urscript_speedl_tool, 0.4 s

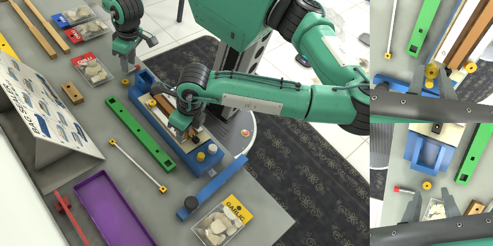R -92 729 758, 0 100 -1, -38 -1 -93, 36. L 91 721 495, 1 100 1, 56 -1 83, 25. Base. Camera 854, 11 80 59, 99 -13 0

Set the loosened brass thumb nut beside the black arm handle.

speedl(in_tool([0.196, 0.124, -0.039, 0.01, -0.02, 0.07]), a=5) # right
rq_move(172) # right
speedl(in_tool([-0.159, -0.155, 0.103, 0.01, 0.01, 0.12]), a=5) # left
rq_move(255) # left
set_base([0.000, 0.000, 0.000])
